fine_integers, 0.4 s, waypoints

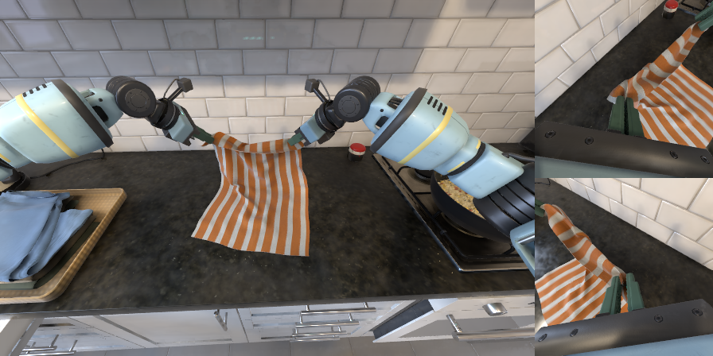R 640 -78 1114, 49 47 -73, 77 -63 11, 10. L 643 171 1116, 48 -48 -73, -83 -53 -20, 3. Base. Head 0 42. Camera 144 0 1410, 74 0 -67, 0 -100 0
63955,-7833,111402,-24469,-12274,-10289,1045,64307,17133,111646,23755,-14214,10551,255,0,0,0,8,7316

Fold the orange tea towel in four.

65196,-7815,110557,-24556,-12284,-10060,513,65538,17079,110727,23864,-14123,10367,0,0,0,0,7,7314
